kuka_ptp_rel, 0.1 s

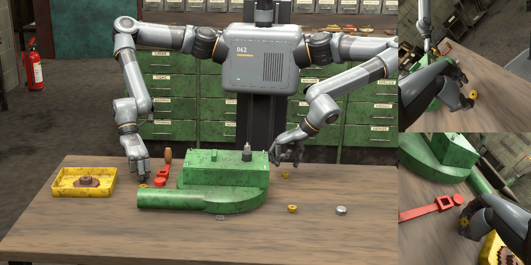R joints 76 93 -104 114 91 -18 -2, 544 -333 18, 0 0 -100, 82 57 0, 17, tips 16 31 123, 25 65 124, 6 64 124, -14 43 57. L joints 74 81 -86 127 116 -42 -50, 435 125 59, 0 -1 -100, 8 100 -1, 40, tips 17 -18 124, 26 -75 125, 6 -75 125, -13 -40 67. Torso joints 580. Base. Camera 1935 142 763, -91 -18 -38, -20 98 0

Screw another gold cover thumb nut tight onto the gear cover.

R: GRIP(2.0)
L: PTP_REL {A1 -0.83, A2 -0.76, A3 -0.42, A4 -0.54, A5 -0.76, A6 0.59, A7 -0.48}
L: GRIP(40.2)
